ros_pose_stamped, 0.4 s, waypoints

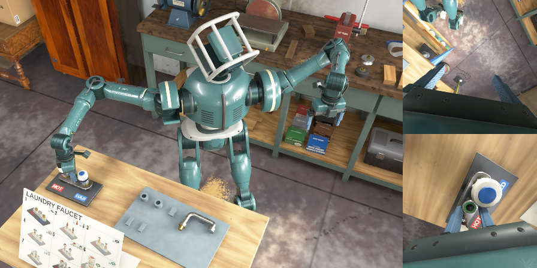R 177 -652 70, -1 0 -100, 100 9 -1, 35. L 310 354 324, 0 0 -100, 0 100 0, 110. Base. Camera 1277 -284 1384, -68 12 -72, 17 98 -1
right_pose: {position: {x: 0.1769, y: -0.6517, z: 0.0695}, orientation: {x: -0.675, y: -0.738, z: 0.001, w: 0.004}}
right_gripper: {position: 0.0354}
left_pose: {position: {x: 0.3100, y: 0.3540, z: 0.3245}, orientation: {x: -0.001, y: 1.000, z: 0.000, w: 0.000}}
left_gripper: {position: 0.1100}
base: {forward: 0.0000, left: 0.0000, turn_left: 0.000}

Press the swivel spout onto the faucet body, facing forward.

right_pose: {position: {x: 0.1771, y: -0.6517, z: 0.0784}, orientation: {x: -0.675, y: -0.738, z: 0.001, w: 0.004}}
right_gripper: {position: 0.0420}
left_pose: {position: {x: 0.3101, y: 0.3539, z: 0.3246}, orientation: {x: 0.000, y: 1.000, z: 0.000, w: 0.000}}
base: {forward: -0.0001, left: -0.0001, turn_left: 0.000}
